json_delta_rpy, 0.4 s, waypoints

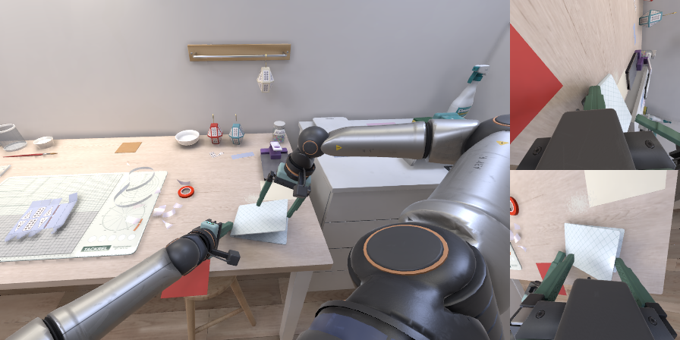R 339 -424 81, 27 16 -95, -82 -48 -31, 80. L 429 -326 18, 29 -77 -57, 20 -53 82, 0. Camera 97 -64 539, 53 -60 -61, -75 -66 0

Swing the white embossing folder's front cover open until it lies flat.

{"right": {"position": {"x": 1.7, "y": 1.4, "z": 2.9}, "rotation": {"roll": 0.4, "pitch": -0.5, "yaw": 0.0}}, "left": {"position": {"x": -2.7, "y": -1.0, "z": -2.7}, "rotation": {"roll": 0.2, "pitch": 0.4, "yaw": -0.2}}}
